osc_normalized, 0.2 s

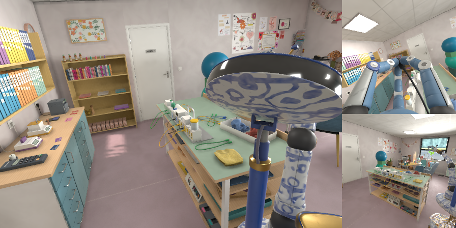R 588 17 1556, 71 60 38, 63 -28 -73, 8, tips 0 -9 144, 12 5 145, -13 5 145. Base. Camera -547 278 1660, 90 23 -36, 22 -97 -8

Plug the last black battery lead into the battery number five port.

[0.000, 0.000, 0.000, 0.000, 0.000, 0.000, 1.00, 0.000, 0.000, 0.000, 0.000, 0.000, 0.000, 0.000, 0.000, 0.000, 0.000, 0.000, 0.000]
